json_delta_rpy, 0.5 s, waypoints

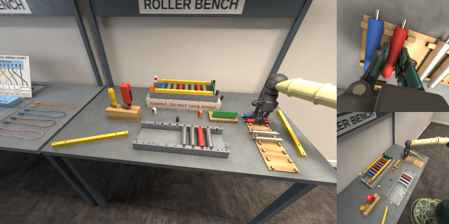R 841 -327 28, -1 -1 -100, -99 -13 1, 24. Base. Camera 134 21 542, 77 20 -61, 25 -97 0

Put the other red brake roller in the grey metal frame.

{"arm": {"position": {"x": -17.6, "y": 32.4, "z": 67.9}, "rotation": {"roll": 0.2, "pitch": -0.1, "yaw": 5.4}, "grip": 0.00}}
